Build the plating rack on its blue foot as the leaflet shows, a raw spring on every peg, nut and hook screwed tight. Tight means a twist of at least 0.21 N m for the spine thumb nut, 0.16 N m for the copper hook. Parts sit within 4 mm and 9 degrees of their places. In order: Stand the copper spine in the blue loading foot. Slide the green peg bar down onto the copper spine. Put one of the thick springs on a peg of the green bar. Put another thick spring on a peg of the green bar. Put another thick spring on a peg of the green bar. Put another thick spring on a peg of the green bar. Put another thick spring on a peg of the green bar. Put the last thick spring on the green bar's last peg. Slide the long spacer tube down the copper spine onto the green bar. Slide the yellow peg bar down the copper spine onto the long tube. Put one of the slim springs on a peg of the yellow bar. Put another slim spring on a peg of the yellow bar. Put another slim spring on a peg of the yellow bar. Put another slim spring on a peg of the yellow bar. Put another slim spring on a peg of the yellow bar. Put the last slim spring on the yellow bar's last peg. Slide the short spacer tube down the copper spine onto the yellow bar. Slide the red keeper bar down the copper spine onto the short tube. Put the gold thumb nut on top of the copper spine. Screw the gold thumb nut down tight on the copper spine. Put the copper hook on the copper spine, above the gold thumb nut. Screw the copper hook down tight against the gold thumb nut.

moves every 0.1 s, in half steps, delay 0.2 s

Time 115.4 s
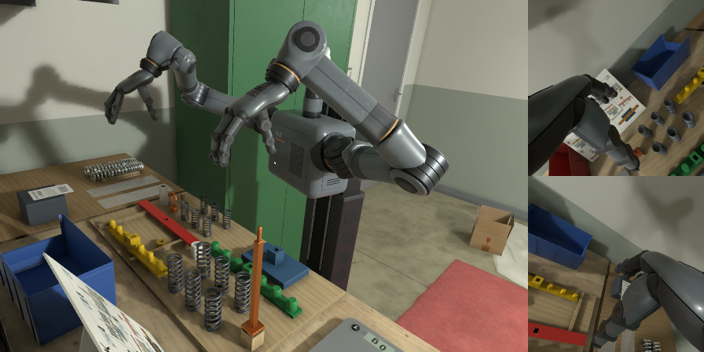C522 R409560497500600500414500449096t517487622i529606624m506607625r482607621e437557591 L493551409500600500585501552096t517513622i529394623m506393625r482393621e585560422

hold
B500500506
B500500521
R501500497 L502500499 B500500538
B499500546
B499500537
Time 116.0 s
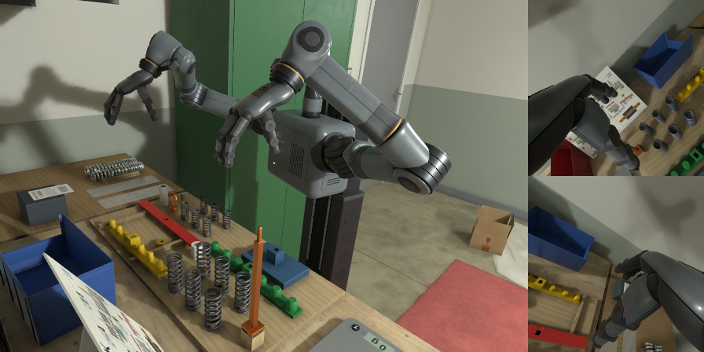C522 R410560493500600499416500446096t517487622i529606624m506607625r482607621e436557588 L497551407500600499584500555096t517513622i529394623m506393625r482393621e587560423

B499500518
R497500508
L492498507
hold
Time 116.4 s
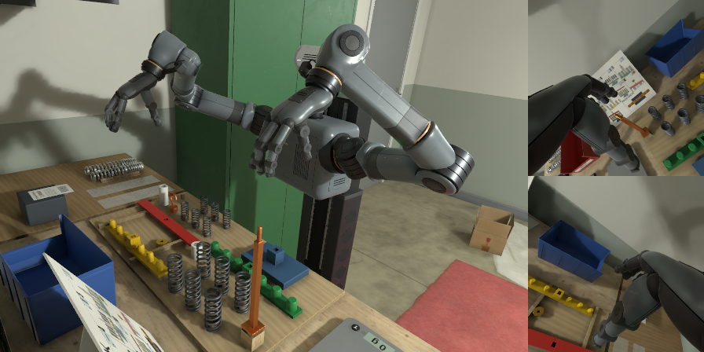C522 R417560479500600500421500438096t517487622i529606624m506607625r482607621e432557576 L512551402499600500579501562096t517513622i529394623m506393625r482393621e600560427

hold
hold
hold
hold
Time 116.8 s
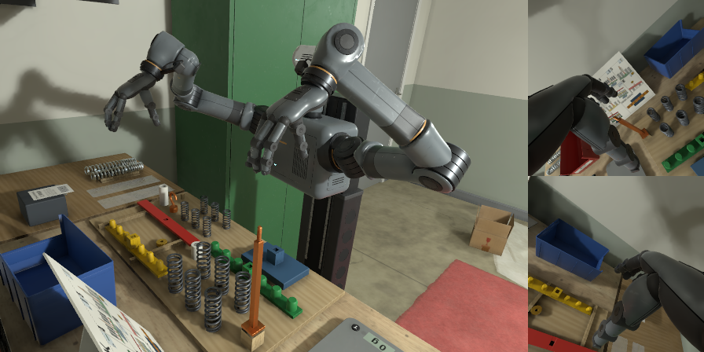C522 R416560481500600500421500439096t517487622i529606623m506607625r482607621e432557577 L510551403500600500579500562096t517513622i529394623m506393625r482393621e600560427

hold
hold
Rr501492501
Rr503463497
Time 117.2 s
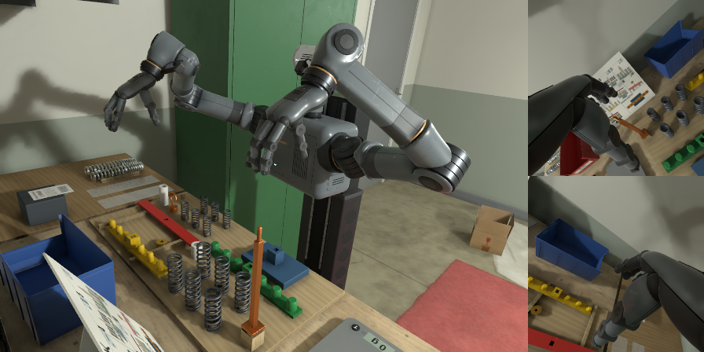C522 R416560481500600500421500439096t517487622i529606623m506607625r482607621e432557577 L510551403500600500579500562096t517513622i529394623m506393625r482393621e599560427

Rr505438472
Rr504446451
Rr502472455
Rr500493475
